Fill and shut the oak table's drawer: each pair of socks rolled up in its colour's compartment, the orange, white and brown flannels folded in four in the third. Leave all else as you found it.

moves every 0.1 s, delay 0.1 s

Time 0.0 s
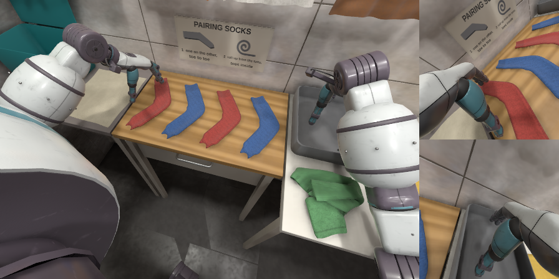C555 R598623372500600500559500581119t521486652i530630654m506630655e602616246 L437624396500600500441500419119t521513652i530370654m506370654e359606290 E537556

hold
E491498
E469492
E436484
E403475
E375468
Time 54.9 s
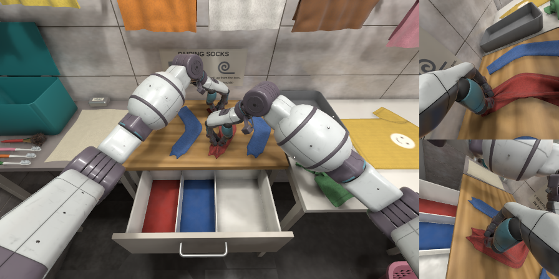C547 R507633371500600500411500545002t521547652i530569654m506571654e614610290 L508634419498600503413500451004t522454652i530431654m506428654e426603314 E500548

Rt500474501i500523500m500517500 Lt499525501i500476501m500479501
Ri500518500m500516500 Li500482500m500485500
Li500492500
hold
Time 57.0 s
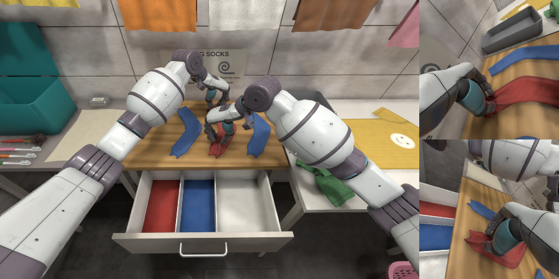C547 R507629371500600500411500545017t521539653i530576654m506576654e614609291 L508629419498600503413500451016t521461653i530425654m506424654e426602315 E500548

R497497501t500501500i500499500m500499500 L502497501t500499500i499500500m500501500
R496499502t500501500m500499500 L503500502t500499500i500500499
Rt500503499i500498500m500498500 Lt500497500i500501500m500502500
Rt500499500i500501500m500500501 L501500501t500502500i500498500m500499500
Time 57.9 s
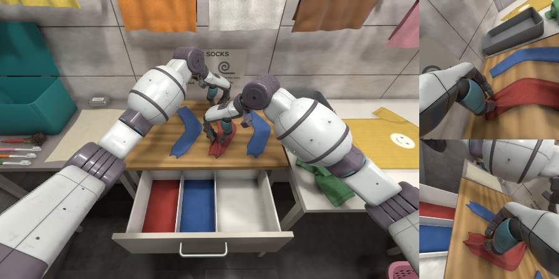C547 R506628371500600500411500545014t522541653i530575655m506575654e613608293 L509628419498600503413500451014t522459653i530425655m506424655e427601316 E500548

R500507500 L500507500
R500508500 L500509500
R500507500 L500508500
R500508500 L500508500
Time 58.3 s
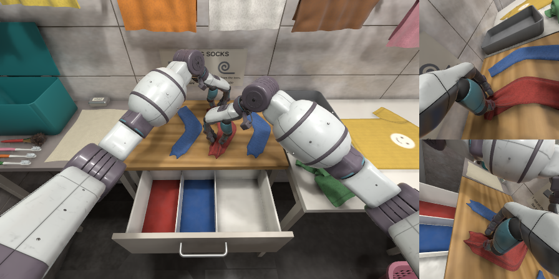C547 R506631371500600500411500545014t522541653i530575655m506576654e613610292 L509631419498600503413500451014t522459653i530425655m506424655e427602315 E500548

R500508500 L500508500
hold
R500501500
hold
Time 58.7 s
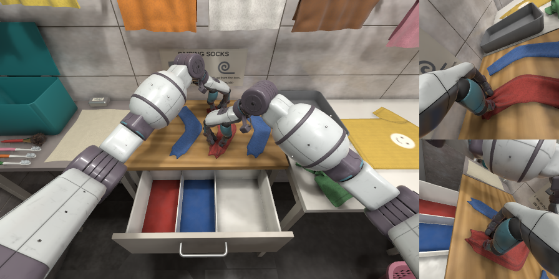C547 R506633371500600500411500545014t522541653i530575655m506576654e613610291 L509633419498600503413500451014t522459653i530425655m506424655e427603315 E500548

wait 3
L500501500
R500501500
L500501500
hold
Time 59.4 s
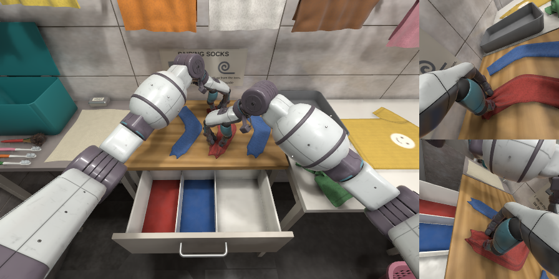C547 R506633371500600500411500545014t522541653i530575655m506576654e613610291 L509634419498600503413500451014t522459653i530425655m506424655e427603315 E500548

L500501500
R500501500
hold
hold
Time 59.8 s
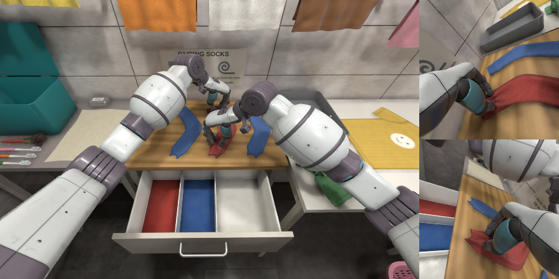C547 R506634371500600500411500545014t522541653i530575655m506576654e613611291 L509634419498600503413500451014t522459653i530425655m506424655e427603315 E500548

hold
L499501500
R501501499 L499502500
R501502499 L499502500
R502502499t500498500i500502499m500501500 L499501500t500501500
Rm500502500 L498501499t500503500i500498500m500498500
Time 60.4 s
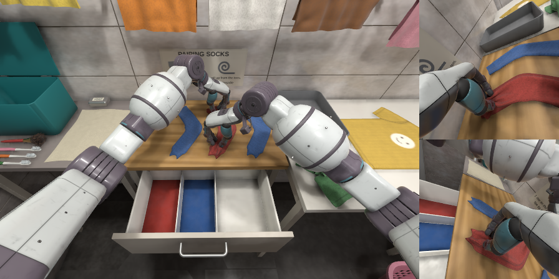C547 R507634371500600500411500545015t522540653i530575655m506576654e613611290 L508635419498600503413500451014t522459653i530425655m506424655e427603315 E500548

R502500499m500501500 L498500499t500501500i500499500m500499500
R502500499t500496500i500504500m500504500 L497500499t500504500i500496500m500496500
R503500499t500498500i500502500m500502500 L497500498t500501500i500499500m500499500
R503500498t500495500i500505500m500505500 L498500498t500504500i500496500m500496500
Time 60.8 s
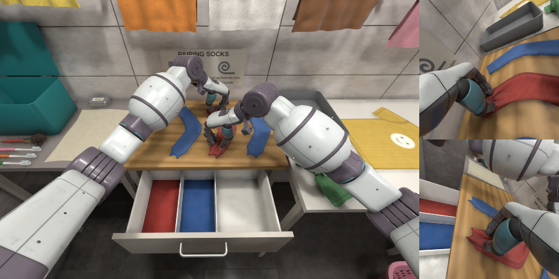C547 R507634371500600500411500545021t521537653i530578654m506579654e614611290 L507635419498600503413500451020t521462653i530422655m506422655e426604314 E500548

R502500498t500498500i500502500m500502500 L498500499t500501500i500499500m500500499
R502500499t500495500i500505500m500505500 L498500499t500504500i500496500m500497500
R503501499t500498500i500501500m500502500 L497500498t500501500i500499500m500499500
R503501499t500495500i500504500m500504500 L497500498t500504500i500497500m500496500
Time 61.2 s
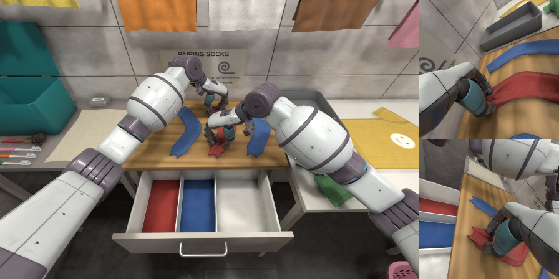C547 R509634370500600500411500545030t521533653i530583654m506583654e615610289 L506635418498600503413500451026t521465653i530419655m506419655e425604314 E500548

R502500499t500498500i500502500m500501500 Lt500501500i500499500m500499500
R502500499t500495500i500505500m500504500 L498500499t500504500i500496500m500496500
Lt500506500i500494500m500494500
Rm500503500
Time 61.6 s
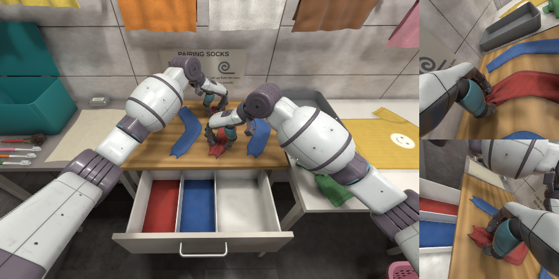C547 R509634370500600500411500545038t521529653i530587654m506587654e616610288 L505635418498600503413500451034t521469653i530415655m506415655e424604313 E500548

hold
hold
hold
R500494500t500502500m500498500 L498494499t500498500i500502500m500502500
R500489500i500501500m500499500 L496487498
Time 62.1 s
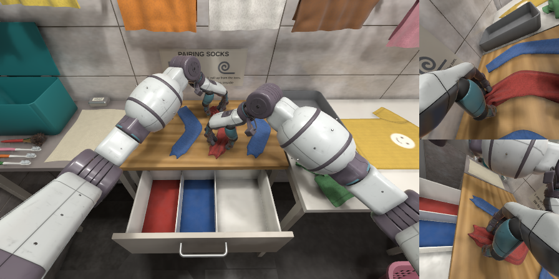C547 R509634369500600500411500545040t521528653i530588654m506588654e616610288 L505635417498600503413500451040t521472653i530412655m506412655e424604313 E500548

R500483499500501500500t501505499i500499500 L492479496500500499500
R499482498500503500500t500501500i500500501m500499500 L490478494500501498500
R499484498500507500500i500501500m501500500 L487482492500502498500
R498491498500510500500t500502500i500499500m500498500 L485489490500503497500
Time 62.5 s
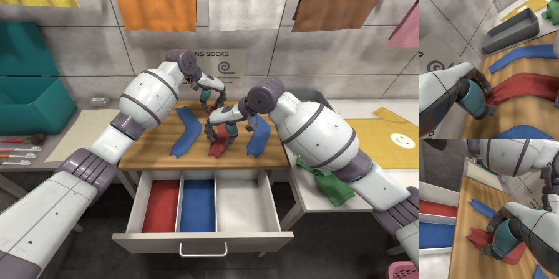C547 R509627369500600500413500550037t521530653i530589655m506587654e616609290 L501626415500600504412502452037t521470653i530414655m506414655e419603313 E500548

R498497497500513500500t500499500i500498500m500499500 L483495488500504496500
R497500497501515500500t500501500i500498500 L482499486501505495500
R496501496501515500500t500498500m500501500 L481501486501506494500
R496501496501515500500i500499500 L482502486500506494500
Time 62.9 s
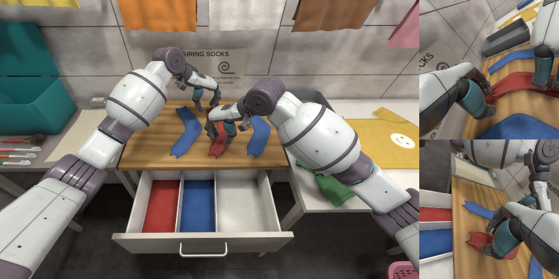C547 R508626368499600501425499566035t521531653i530587654m506586654e615611288 L494624410507600505409509459037t521470654i530414655m506414655e411607307 E500548

R497501496501515500500t500499500 L482502486500505495500
R497501496501516500500 L482501486501505495500
R497502495501516500500 L481501486501505495500
R497502496501515500500 L482501486500505494500
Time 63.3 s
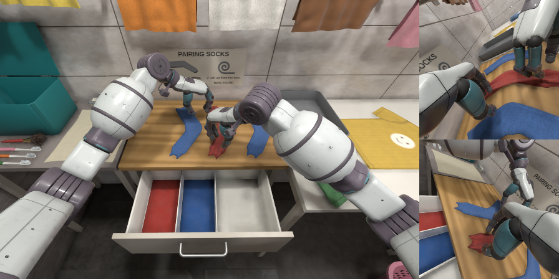C547 R507627366499600501440498580036t521530653i530586655m506587654e612615286 L488625404514599506408515465037t521470654i530414655m506414655e404611301 E500548

R497501496501515499500 L482502486500505494500
R496501496500516499500 L482502486500505495500
R496502496500516500500 L481501486500505495500
R497502496501515500500 L481501486500506495500
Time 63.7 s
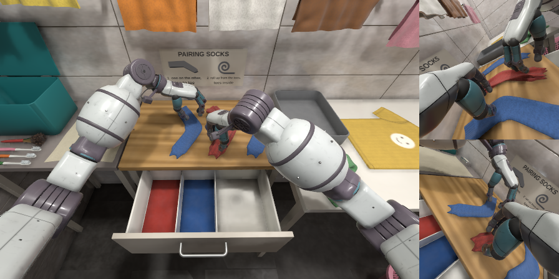C547 R506627365499600502460498592036t521530653i530586655m506587654e607620285 L480625398522597506407523472036t521470654i530414655m506414655e398614295 E500548

R497501496501515499500e487507501 L482502486501506495500
R497501495501515499500e486507503 L482502486501505495500
R496502496501515499500e484508503 L482501486500505494500
R496503496500516500500e482509502 L482502486500505494500
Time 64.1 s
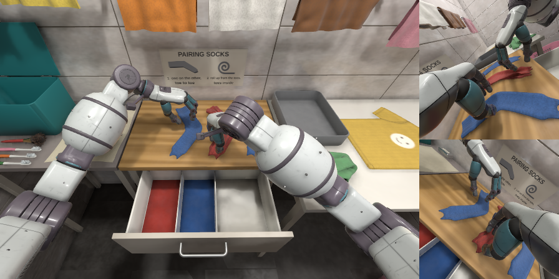C547 R505627363500600503481497598036t521530653i530586655m506587654e602623285 L473625392530595505407531479036t521470654i530414655m506414655e393617289 E500548

R496501496500516500500 L482501487501505495500
R496502495500515499500 L482502486500506495500
R497502495501515499500 L482501487500506495500
R497502496501515499500 L481502487500505495500
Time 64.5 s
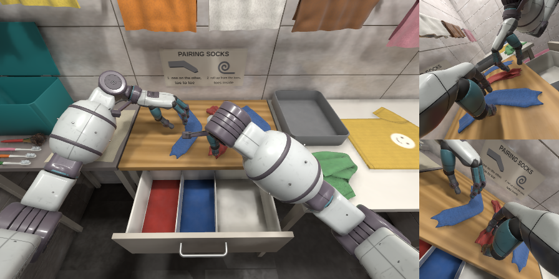C547 R503628361500600504504496600036t521530653i530586655m506587654e594627285 L466625386538592504409538487036t521470654i530414655m506414655e389618283 E500548

R496502496500515499500 L482502486501505495500
R496502496500516499500 L482501486501505495500
R496502496500516499500e480504504 L482502486500506495500
R495501497500514499500e487496511 L482502488500505495500
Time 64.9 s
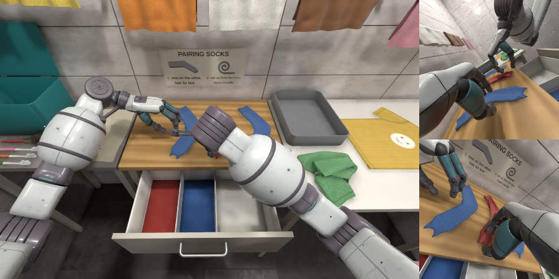C547 R502629360501600505527495596036t521530653i530586655m506587654e586630286 L458626380545589503411545494036t521470654i530414655m506414655e386620278 E500548

R488498498501508500500e508473530 L487501491500504496500
R488498499501504501500e528447546 L493501494500503498500
R501500499500505500500e539431550 L496500496500502499500
R510504499498506499500e531444535 L497501497500501499500
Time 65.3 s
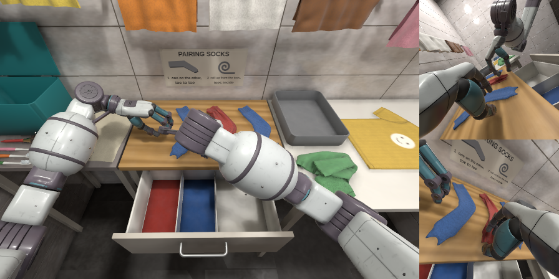C547 R498628359501600507538493592036t521530653i530586655m506587654e594612302 L454626377550587500413550499036t521470654i530414655m506414655e384621276 E500548

R508503499e515472515
R502500500
hold
hold
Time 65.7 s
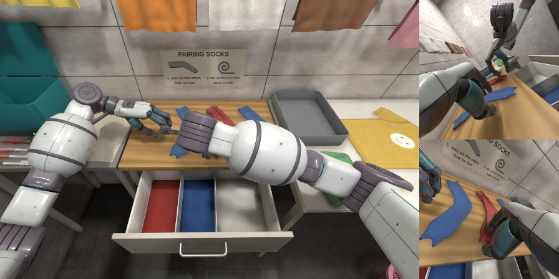C547 R501630359502600505542494590036t521530653i530586655m506587654e597605306 L453627376550586500414550500036t521470654i530414655m506414655e384621275 E500548

R500501500
R500503500
R500505499
R500506499
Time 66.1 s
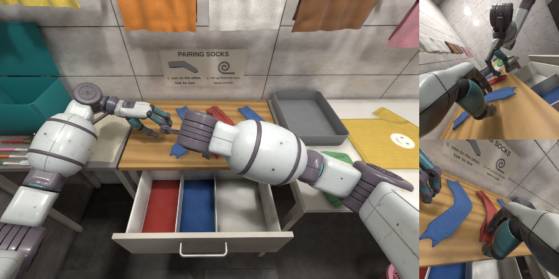C547 R501630359502600505542495591036t521530653i530586655m506587654e597605305 L453627376550586500414550500036t521470654i530414655m506414655e384621275 E500548

R500507500
R500507500
R500506500
R500505499
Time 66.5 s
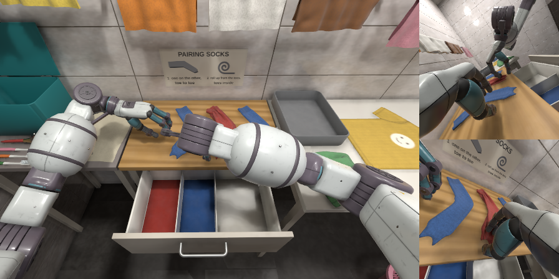C547 R501633358502600505542495591036t521530653i530586655m506587654e598606304 L453627376550586500414550500036t521470654i530414655m506414655e384621275 E500548

hold
R500502500
hold
hold
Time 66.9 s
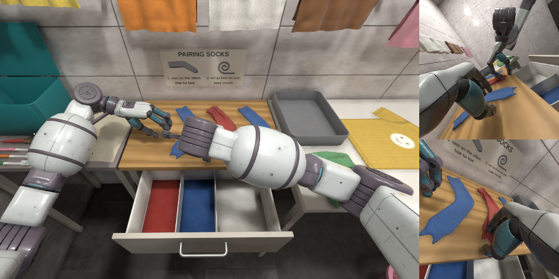C547 R501634358502600505542495591036t521530653i530586655m506587654e598607304 L453627376550586500414550500036t521470654i530414655m506414655e384621275 E500548

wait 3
R500501500
hold
R500502500
hold
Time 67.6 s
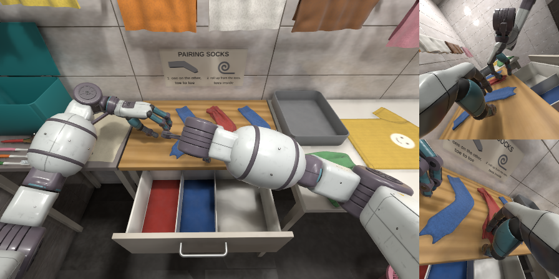C547 R501635358502600505542495591036t521530653i530586655m506587654e598607304 L453627376550586500414550500036t521470654i530414655m506414655e384621275 E500548

hold
R500501500
hold
hold
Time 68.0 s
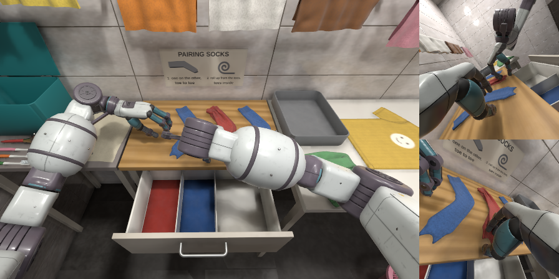C547 R501635358502600505542495591036t521530653i530586655m506587654e598607303 L453627376550586500414550500036t521470654i530414655m506414655e384621275 E500548

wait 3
R500501499
R500501498500499500500
R500501496500498500500
R500501496500498500500
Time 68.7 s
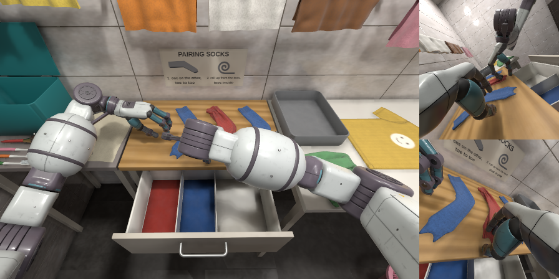C547 R501636357502600505541495591036t521530653i530586655m506587654e598607303 L453627376550586500414550500036t521470654i530414655m506414655e384621275 E500548

R499501495500498500500
R499501496
R499501496500498500500
R499502496
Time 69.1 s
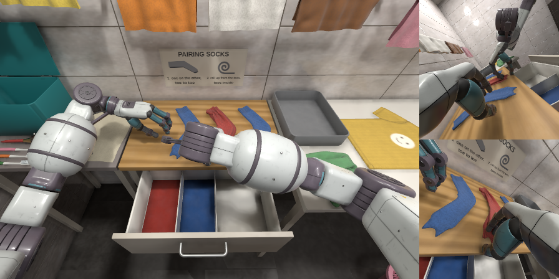C547 R501636356502600505538495592036t521530653i530586655m506587654e599608302 L453627376550586500414550500036t521470654i530414655m506414655e384621275 E500548

R499502495500498501500
R499501495500498501500
R500501496500498500500m500499500
R500501498t500499501
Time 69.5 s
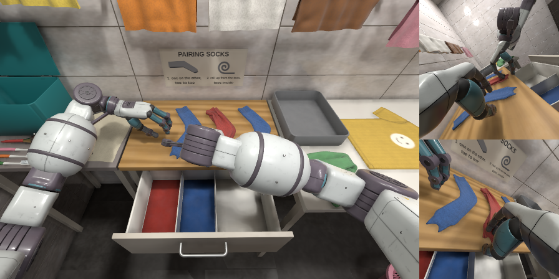C547 R500636354502600505536494593036t521530653i530586655m506586654e600608302 L453627376550586500414550500036t521470654i530414655m506414655e384621275 E500548

R500501499
hold
Ri501500500
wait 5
Ri499500500
R500501497501499500500
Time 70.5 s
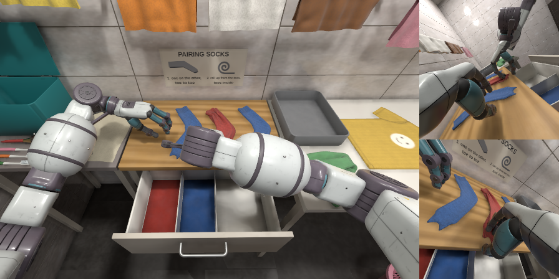C547 R500636354502600505536494593036t521530654i530586655m506586654e600608302 L453627376550586500414550500036t521470654i530414655m506414655e384621275 E500548

R499501494503497499500i499499500
R499502491505496498500i500499500
R500502491506496498500
R500502491507497498500
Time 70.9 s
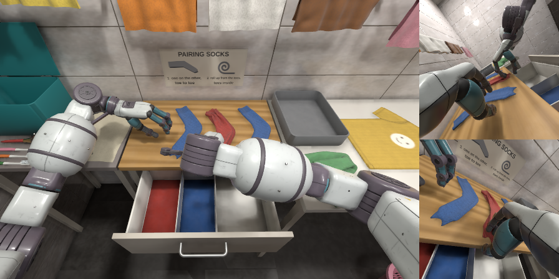C547 R500637351504599512531487594036t521530654i530586655m506586654e602608300 L453627376550586500414550500036t521470654i530414655m506414655e384621275 E500548

R500502493508497498500
R499502494508497497500
R499503494508498497500
R499503494509498498500
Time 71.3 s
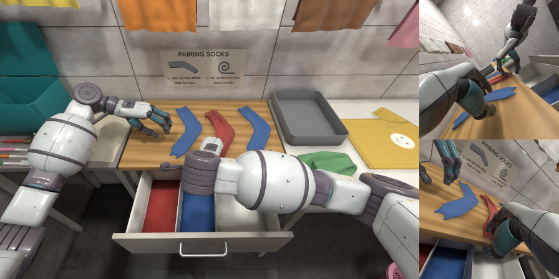C547 R500637348507596525526474593036t521530654i530586655m506586654e603608299 L453627376550586500414550500036t521470654i530414655m506414655e384621275 E500548

R500503495509498498500
R501503495509498498500
R501504495509498498500
R500504495508498497500
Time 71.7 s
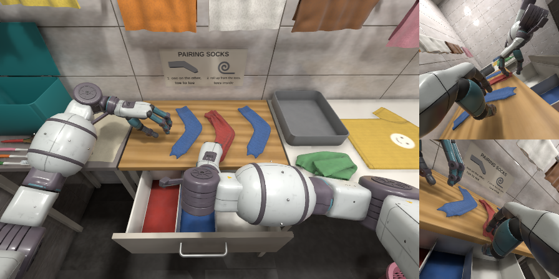C547 R500638347509593537523462590036t521530654i530585655m506586654e605609298 L453627376550586500414550500036t521470654i530414655m506414655e384621275 E500548

R500504495508498497500
R500504495509498498500
R500505495509498498500
R500504495509498498500
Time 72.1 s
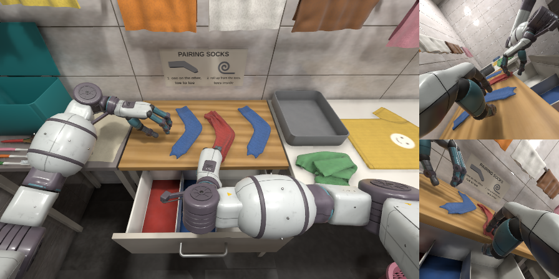C547 R501640346511587549519450585036t521530654i530585655m506586654e605610297 L453627376550586500414550500036t521470654i530414655m506414655e384621275 E500548

R500504496509498499500
R501503496509498499500
R501502496509497498500
R501502496509497498500
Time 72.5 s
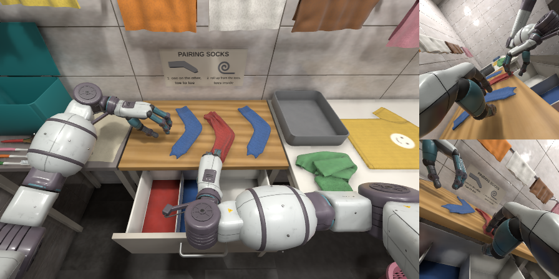C547 R501640344511579560514439578036t521530654i530585655m506586654e607611295 L453627376550586500414550500036t521470654i530414655m506414655e384621275 E500548

R501503496509498499500
R501504496509498499500
R500504497508498498500
R500503497507498498500
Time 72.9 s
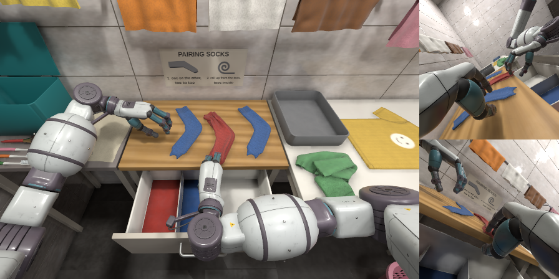C547 R501641343510571570510429570036t521530654i530585655m506586654e607612294 L453627376550586500414550500036t521470654i530414655m506414655e384621275 E500548

R500502498505499499500
R501502499
hold
hold
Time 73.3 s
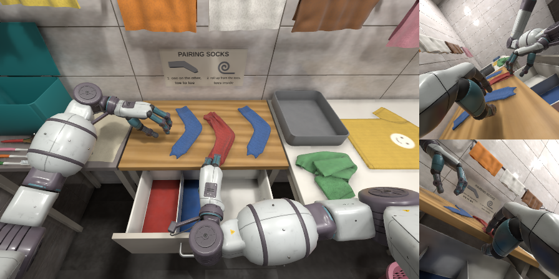C547 R501642343510567573509426567036t521530654i530585655m506586654e608612293 L453627376550586500414550500036t521470654i530414655m506414655e384621275 E500548

R500500500
R500498500499500500500
R500496501498500501500e503504495
R500493502497500501500e504506492
R501492503497500501500e504506492
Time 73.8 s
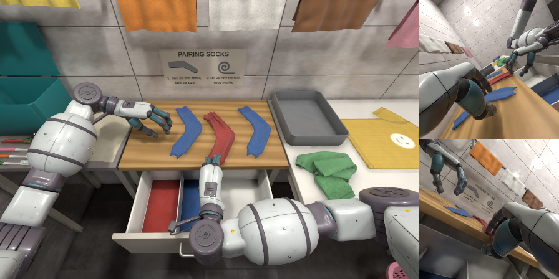C547 R501640343510569571510428569035t521530654i530585655m506586654e608613291 L453627376550586500414550500036t521470654i530414655m506414655e384621275 E500548

R501492506497501501500e500506494
R500497507496503501500e496509494
R500499508496504500500e493510494
R500500508497504500500e493510493
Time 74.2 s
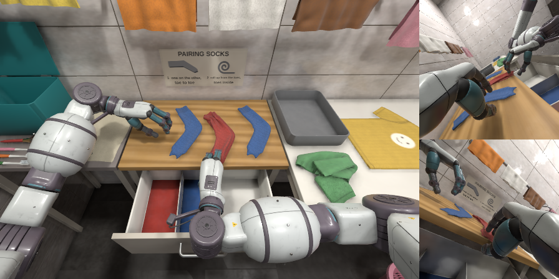C547 R501638345511573567512432572035t521530654i530585655m506586654e607616289 L453626376550586500414550500036t521470654i530414655m506414655e384621275 E500548

R501504506e495511491
R500506504500502500500e497511490
R500506502500501500500e498510489
R500504501e500508490
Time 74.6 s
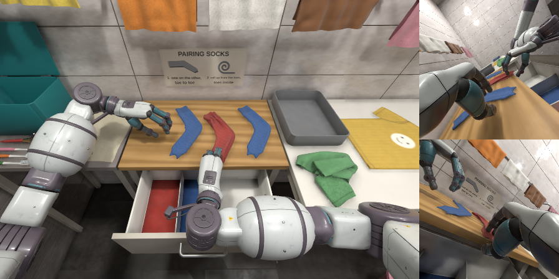C547 R502640347514574565515433573035t521530654i530585655m506586654e606621285 L453626376550586500414550500036t521470654i530414655m506414655e384621275 E500548

Re501505493
R500502500
hold
hold
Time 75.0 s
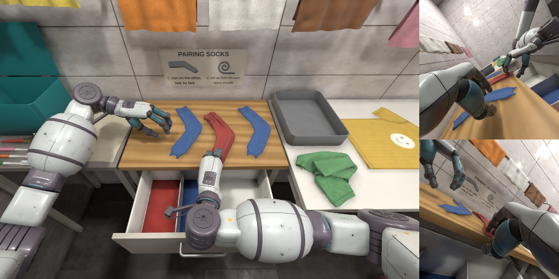C547 R502641347514574565515433573036t521530654i530585655m506586654e606622283 L453627376550586500414550500036t521470654i530414655m506414655e384621275 E500548

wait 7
R500501500
Rm500499500
Ri501500500
hold
hold
R500501500
R500501498
R500501496500499500500i499500500
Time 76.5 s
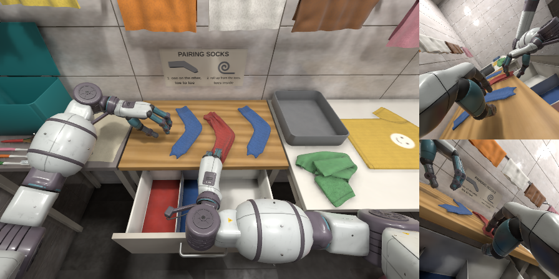C547 R502641347514574566515433573036t521530654i531586655m506586655e606622283 L453627376550586500414550500036t521470654i530414655m506414655e384621275 E500548

R500501495
R500501495500499501500m500498500
R499501495
R499501495499499500500
